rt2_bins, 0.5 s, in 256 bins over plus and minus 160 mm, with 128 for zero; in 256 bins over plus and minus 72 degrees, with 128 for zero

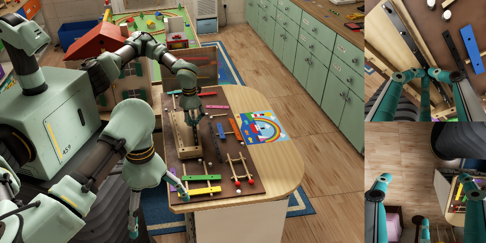R 428 -148 298, 0 0 -100, 0 100 0, 142, tips 0 -82 147, 71 41 147, -71 41 147. L 298 475 58, 2 -1 -100, 91 40 2, 6, tips 0 15 145, 8 -4 144, -7 -4 144. Base. Camera 701 -541 863, -33 74 -59, 93 35 -7

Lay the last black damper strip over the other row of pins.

0 128 128 128 128 128 128 0 128 128 128 128 128 128 128 128 128 184 95 153 128 129 130 211 128 129 129 129 127 129 127 127 129 128 128 128
